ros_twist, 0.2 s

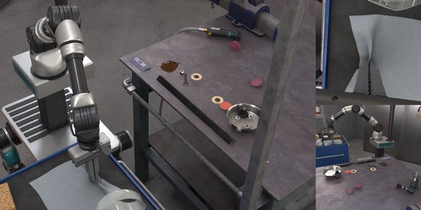R 600 -137 923, 0 0 -100, 2 -100 0, 3. Camera 1523 -569 2162, -59 45 -67, 59 80 1

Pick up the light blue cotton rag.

twist: {linear: {x: 0.000, y: 0.000, z: 0.000}, angular: {x: 0.00, y: 0.00, z: 0.00}}
gripper: {position: 0.006}
